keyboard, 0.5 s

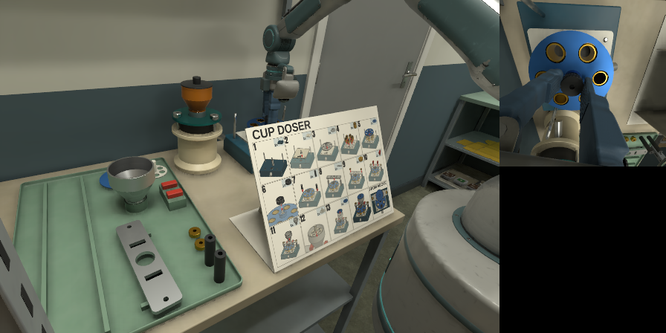R 102 340 898, 3 100 -7, 29 -8 -95, 34. Base. Camera 483, 4 50 86, 100 -8 0

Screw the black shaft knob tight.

> a17 w6 e62 x9
